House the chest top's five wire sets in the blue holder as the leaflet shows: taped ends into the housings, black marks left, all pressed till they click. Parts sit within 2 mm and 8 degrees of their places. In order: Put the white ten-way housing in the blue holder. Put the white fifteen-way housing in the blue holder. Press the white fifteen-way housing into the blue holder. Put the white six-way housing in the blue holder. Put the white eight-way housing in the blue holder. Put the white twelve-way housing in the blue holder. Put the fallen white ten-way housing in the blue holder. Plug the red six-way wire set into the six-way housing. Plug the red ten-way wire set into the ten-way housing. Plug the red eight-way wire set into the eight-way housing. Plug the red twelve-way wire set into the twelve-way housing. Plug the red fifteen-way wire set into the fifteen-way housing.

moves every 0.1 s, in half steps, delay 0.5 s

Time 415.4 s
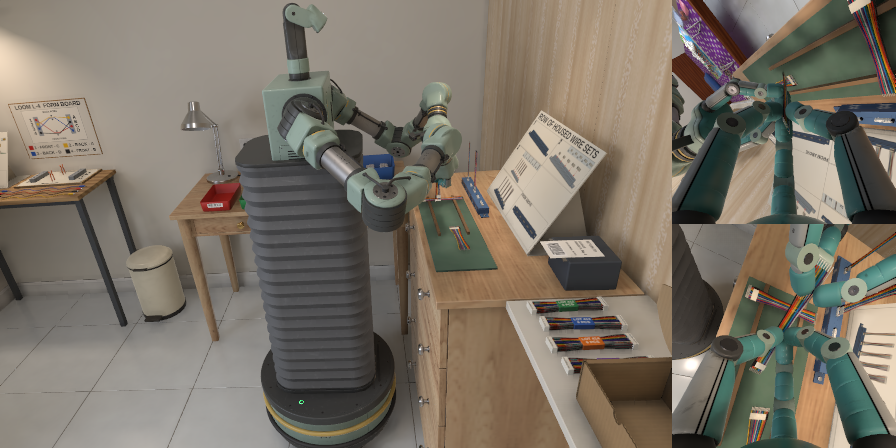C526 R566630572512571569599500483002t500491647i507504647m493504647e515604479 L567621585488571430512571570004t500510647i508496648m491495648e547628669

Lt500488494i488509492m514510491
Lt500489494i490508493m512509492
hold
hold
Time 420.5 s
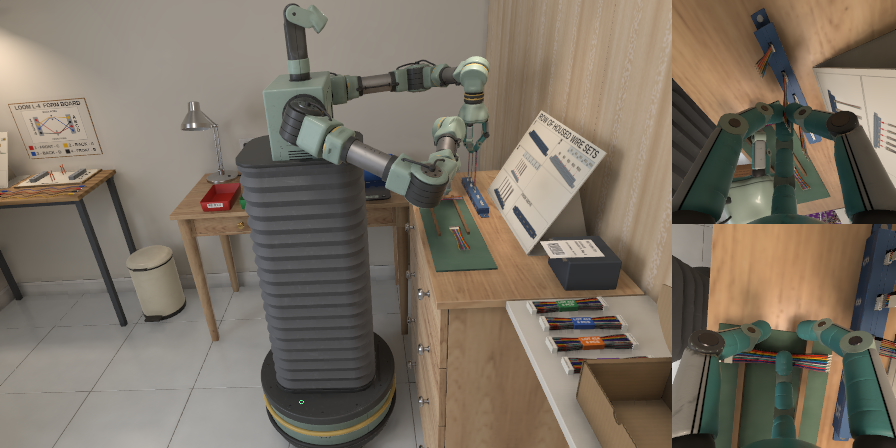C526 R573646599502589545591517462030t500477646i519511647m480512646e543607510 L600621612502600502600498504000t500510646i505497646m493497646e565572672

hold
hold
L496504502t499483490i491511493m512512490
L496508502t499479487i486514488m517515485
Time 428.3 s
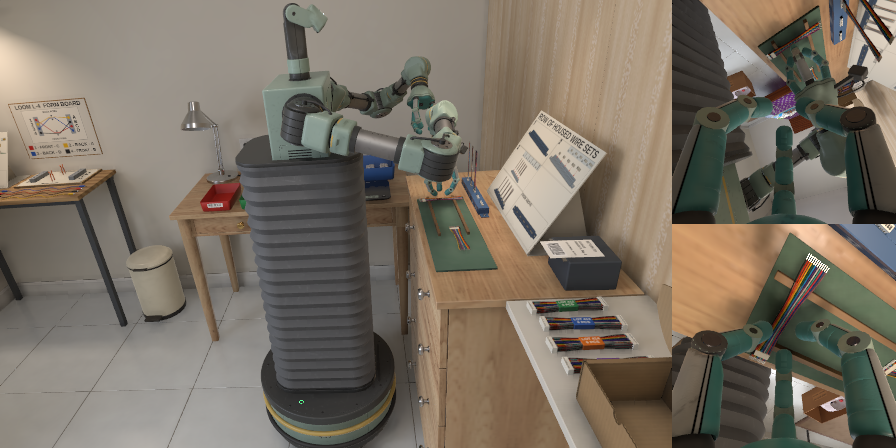C526 R571647591500600500495500400027t500479647i518510647m482510647e553597524 L564607634497571430600500495026t500521647i518489646m482490646e533604723

R498500498
hold
hold
Rt500506500i496498500m505497500
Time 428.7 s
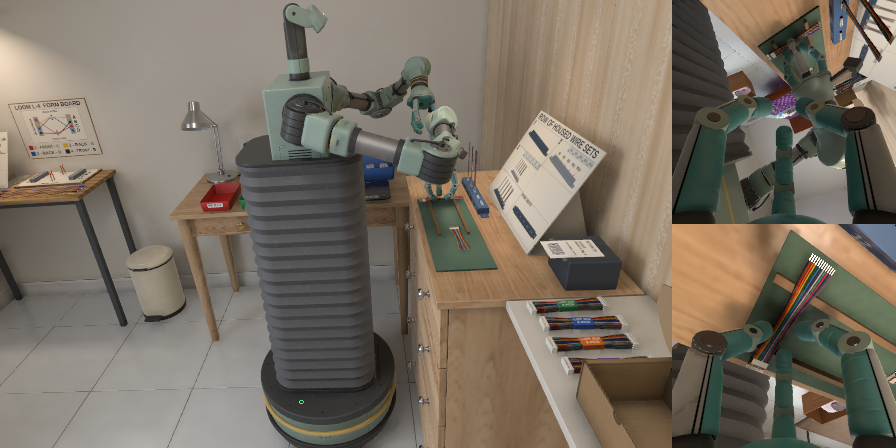C526 R571651592500600500495500400027t500479647i518510647m482510647e552598524 L564607634497571430600500495026t500521647i518489646m482490646e533604723

hold
Rt500506500i496498500m505497500
Rt500506500i496497500m505497500
Rt500501499i496497500m506497499
Rt500500499i495497500m506496499
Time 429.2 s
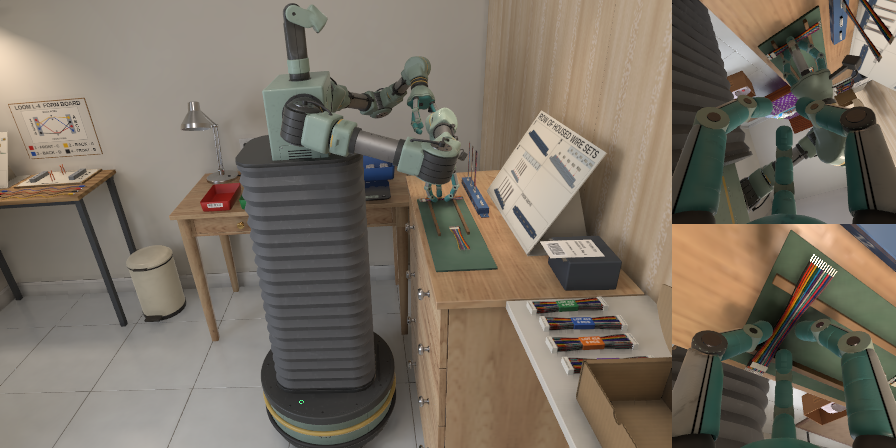C526 R571652591500600500495500400026t500479647i518510647m482510647e552599524 L564606634497571430600500495026t500521647i518489646m482490646e533604723

Ri494496499m506496499 L498498498
Ri494497499m505496499
Ri494497499m505496499
Ri495497499m505496499
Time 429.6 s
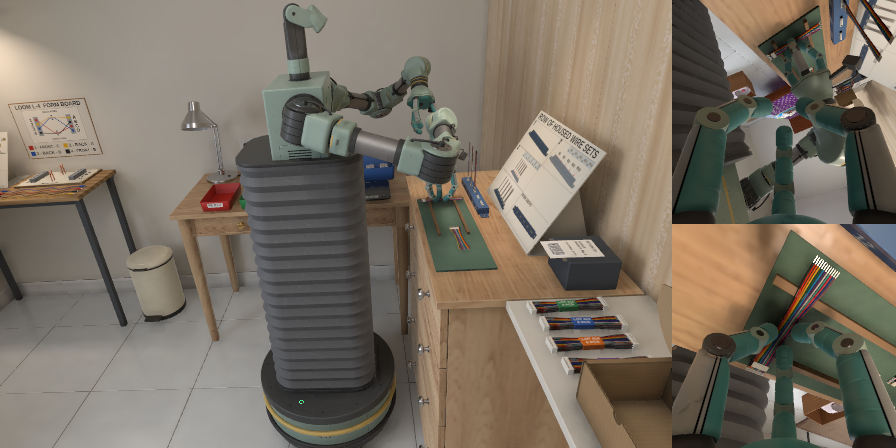C526 R571652592500600500495500400016t500485648i514508647m486508648e552598524 L564606634497571430600500495026t500521647i518489646m482490646e533604723

Ri495496499
Rt500504499i497497498m504497498
R498496498
R498488498m504498497
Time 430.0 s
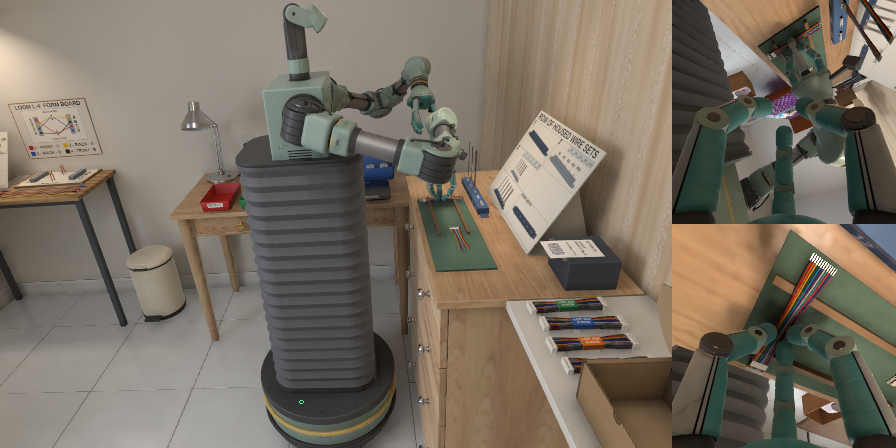C526 R571652591500600500495500400009t500483647i509506647m492506647e552598524 L564607634497571430600500495026t500521647i518489646m482490646e533604723

R498474496t500503499i497498498
R498460496
R495452495504490498500
R493452489514472496500
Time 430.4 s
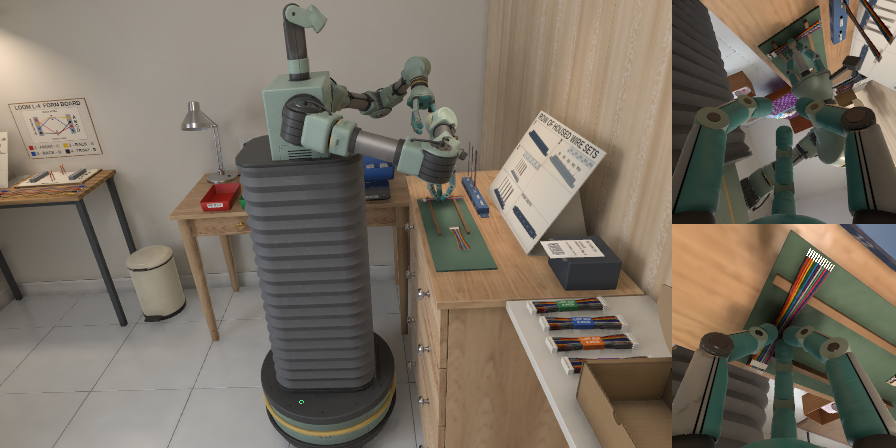C526 R571652591500600500495500400005t500484647i507504647m493504648e552598524 L564607634497571430600500495026t500521647i518489646m482490646e533604723

R492456483523452493500 L499496488500490512500
R491462475533436488500 L502496469502470534500
R490466471536428483500 L508496449505450556500
R490470469538426479500 L510496438506438568500
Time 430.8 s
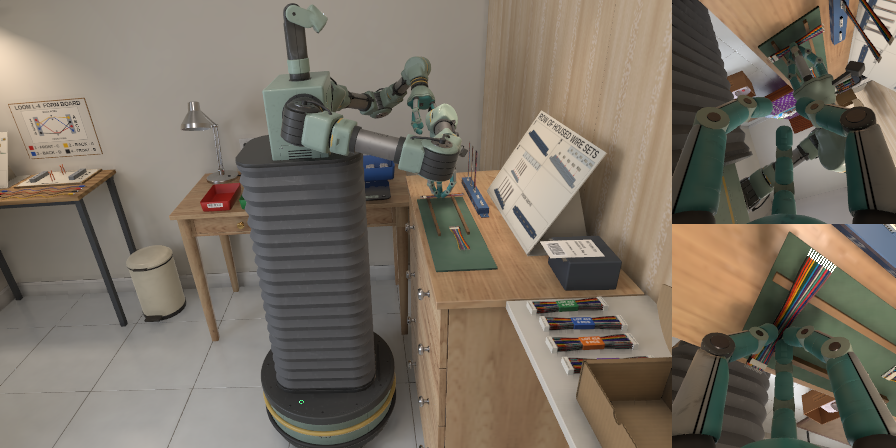C526 R571648591500600500495500400005t500485647i507504647m493504647e553596524 L565607634496571430600500495026t500521647i518489646m482490646e533604723

R488472471537424475500e445524416 L510494434507434572500
R488472471536426469500 L510494436507432574500e547520428
R487472473536426465500 L510494436507432574500
R489472473537428461500 L510494436509432575500
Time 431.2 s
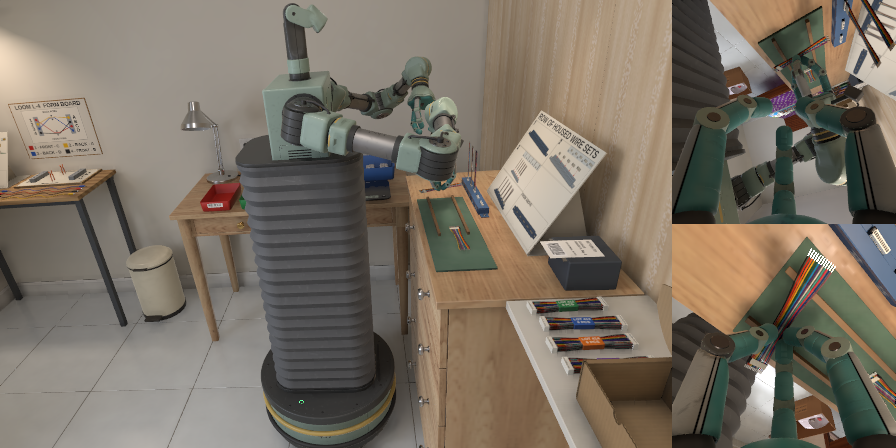C526 R570642590503599512520512403005t500485647i507504647m493504647e551594517 L565606632496571429600509503026t500521647i518489646m482490646e534604722

R489472473535430457500 L508494436509432573500
R491472473534432453500 L508496436511432575500
R491472473534436449500 L506506435510440567500
R489472473533438445500 L503518431509450555500
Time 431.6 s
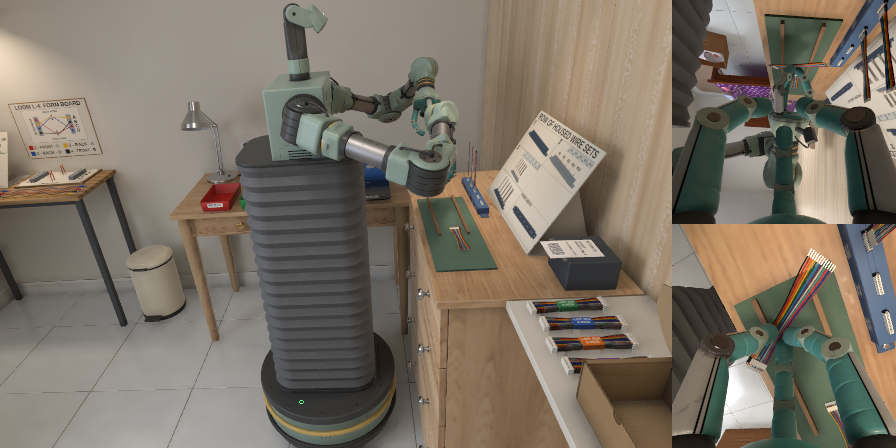C526 R569637586506594534559524423005t500485647i507504647m493504647e543596503 L567606622493571430582545537026t500521647i518489646m482490646e541606713

R491476477528450452500 L498532432506466535500
R492484487518468468500 L492542438
L490536455501492508500
L493524475
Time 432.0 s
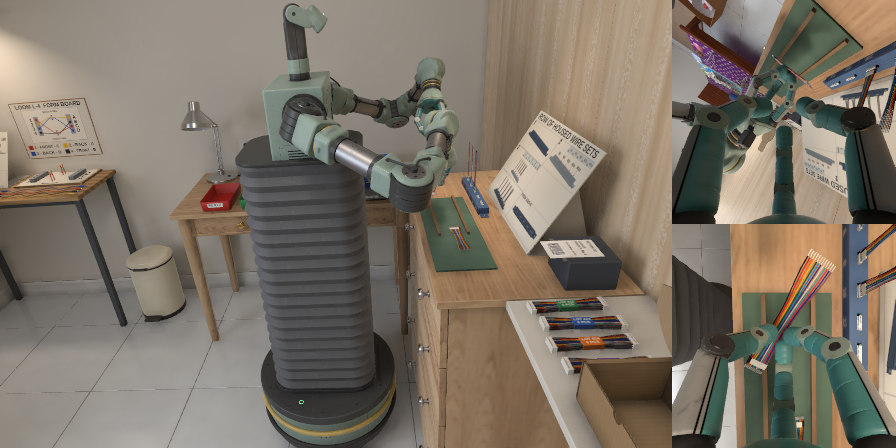C526 R567633582510583555588519456005t500485647i507504647m494504647e532600490 L569606612490571430539567563026t500521647i518489646m482490646e548609701

R498498502
hold
hold
hold
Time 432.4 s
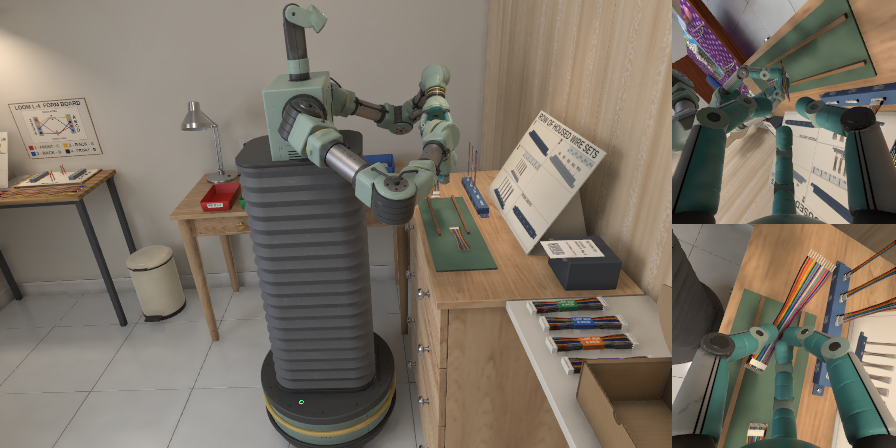C526 R566630579512571569598501482005t500485647i507504647m494504647e521602482 L569611602488571431513570570026t500521647i518489646m482490646e551613691

hold
hold
R499498504 L499496504
R497498504 L499496506
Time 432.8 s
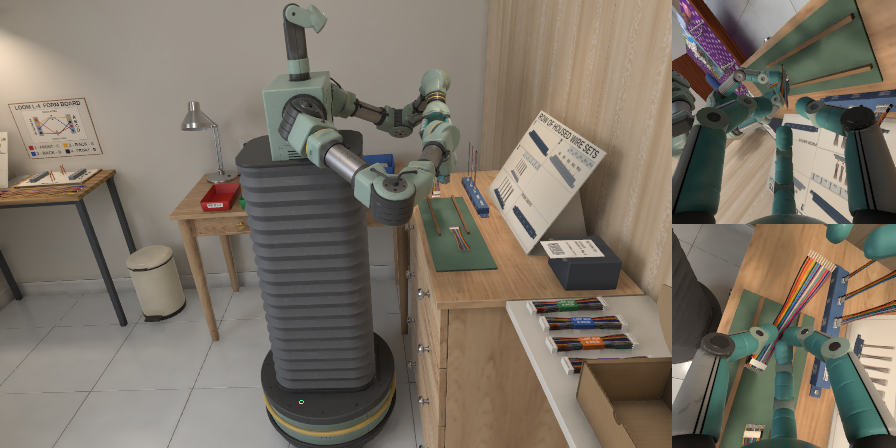C526 R567630579512571569598500483005t500485647i507504647m494504647e520602481 L568613599488571431512571570026t500521647i518489646m482490646e551616689

hold
hold
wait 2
R498496502 L493508489501504494500
L487518477501508490500
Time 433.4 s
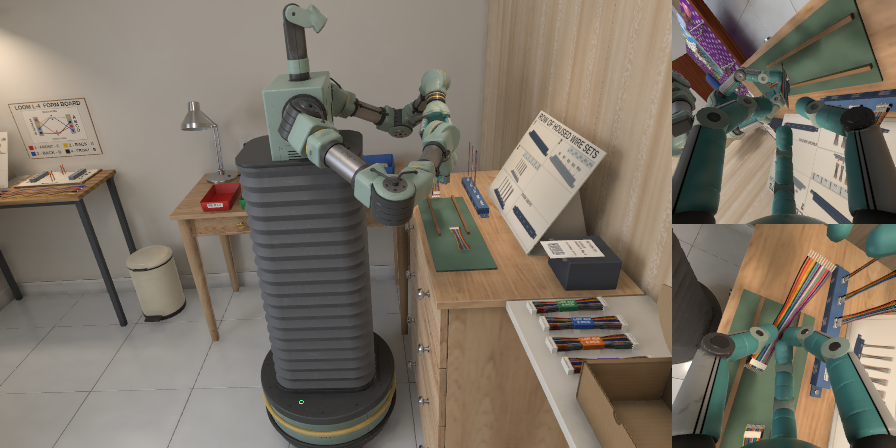C526 R567630579512571569598500483005t500485647i507504647m494504647e520603482 L568613600488571431512571570026t500521647i518489646m482490646e551615689

L484528470501508490500
L486530468
L490530469
L493528473
L494520481
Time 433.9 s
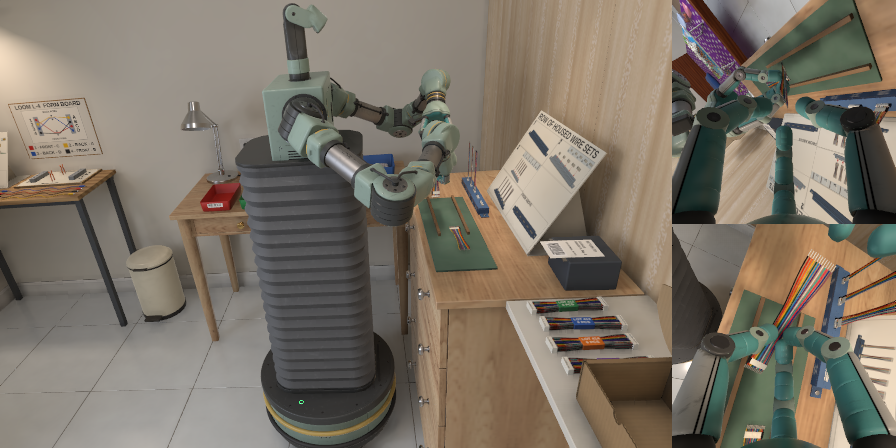C526 R566630579512571569598500483005t500485647i507504647m494504647e520603482 L569613600488571431512570570026t500521647i518489646m482490646e550615689

hold
hold
hold
hold
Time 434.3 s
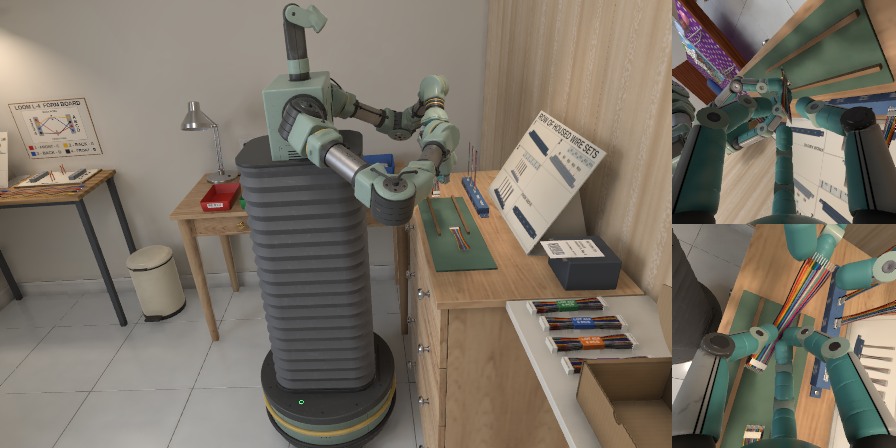C526 R566629579512571569598500483005t500485647i507504647m494504647e520603482 L567618595488572431518570570026t500521647i518489646m482490646e550618686

L498498502t500494499i497502500m504502500
hold
Lt500494499i496502500
Lt500496500i496502500m504502500
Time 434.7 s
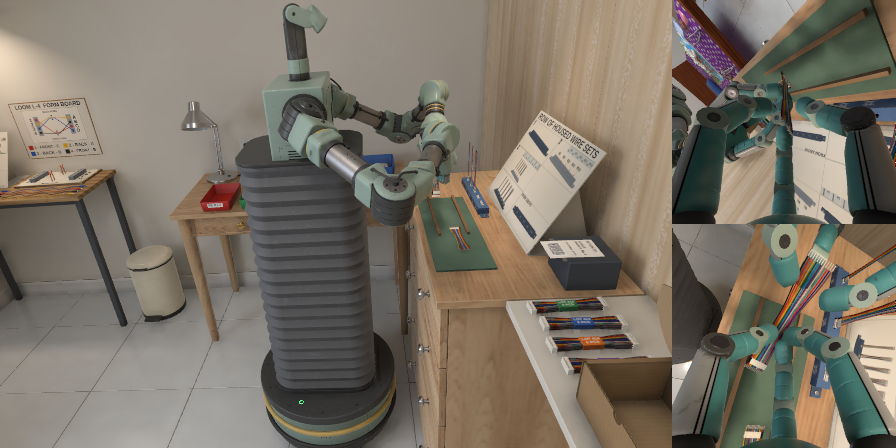C526 R566629579512571569598500483005t500485647i507504647m494504647e520603482 L566621592488572431518570570026t500521647i518489646m482490646e550620684

Lt500496500i496502500m504502500
Lt500496500i496502500
Lt500496500i496503500m504502500
Lt500496500i496503500m504502500
Lt500496500i496503500m504502500
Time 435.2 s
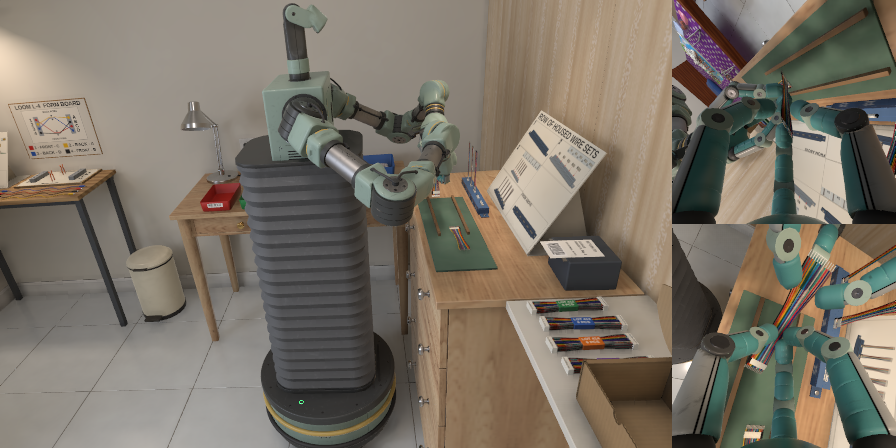C526 R566629579512571569598500483005t500485647i507504647m494504647e520603482 L566621592488572431518570570017t500515646i515491646m485491646e550620684

Lt500501500i496503500m504503500
Li500500499m505504500
Li500500499m505504499
Lt500496498i496503497m504503497
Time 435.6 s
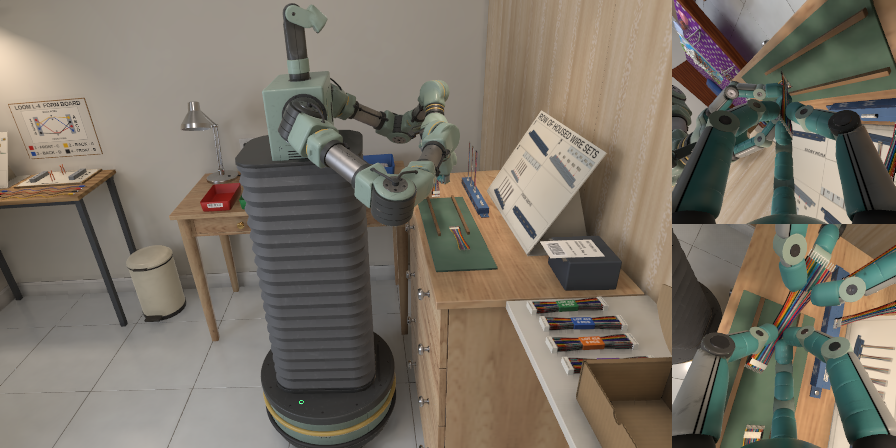C526 R566629579512571569598500483005t500485647i507504647m494504647e520603482 L566621592488572431518570570008t500511646i511494647m489493647e550620684

Lt500489495i488507493m511507492
Lt500484492i481511488m517510487
Lt500483491i480511487m519512486
hold
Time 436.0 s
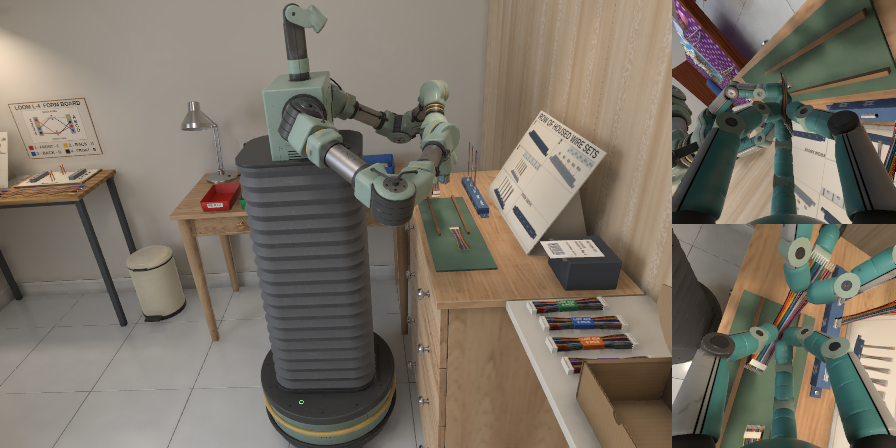C526 R566630579512571569598500483005t500485647i507504647m494504647e520603482 L566621592488572431518570570004t500512647i508495647m492495648e550620684

Li482511487m518511486
hold
hold
Rt500502499i498499499m502499499
